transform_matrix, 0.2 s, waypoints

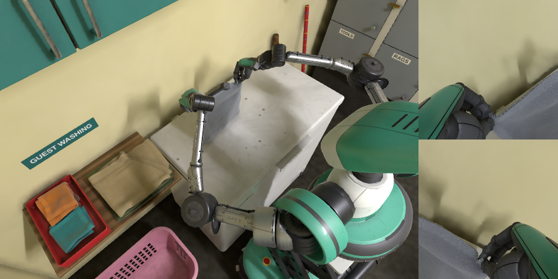R 635 -78 1094, 10 25 -96, 99 9 13, 0, tips 15 47 121, 23 56 126, 4 54 124, -13 50 122, -28 52 109. L 623 152 1102, 13 -18 -97, -99 4 -14, 0, tips 17 -52 120, 21 -60 126, 4 -53 124, -12 -51 122, -28 -52 109. Base. Camera 11 512 1906, 47 -31 -83, -60 -80 -4
right matrix: -0.114 0.988 0.104 0.635 0.965 0.086 0.247 -0.078 0.235 0.129 -0.963 1.094; gripper: 0.000; thumb: 0.015 0.047 0.121; index: 0.023 0.056 0.126; middle: 0.004 0.054 0.124; ring: -0.013 0.050 0.122; little: -0.028 0.052 0.109
left matrix: -0.063 -0.990 0.128 0.623 -0.982 0.038 -0.184 0.152 0.177 -0.137 -0.975 1.102; gripper: 0.000; thumb: 0.017 -0.052 0.120; index: 0.021 -0.060 0.126; middle: 0.004 -0.053 0.124; ring: -0.012 -0.051 0.122; little: -0.028 -0.052 0.109
base: 0.000 0.000 0.000

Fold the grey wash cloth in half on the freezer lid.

right matrix: -0.114 0.988 0.103 0.625 0.965 0.086 0.247 -0.079 0.235 0.128 -0.964 1.079; thumb: 0.021 0.079 0.101; index: 0.019 0.032 0.114; middle: 0.005 0.045 0.120
left matrix: -0.061 -0.991 0.119 0.613 -0.982 0.038 -0.184 0.152 0.178 -0.128 -0.976 1.085; thumb: 0.021 -0.079 0.101; index: 0.019 -0.035 0.115; middle: 0.005 -0.044 0.120
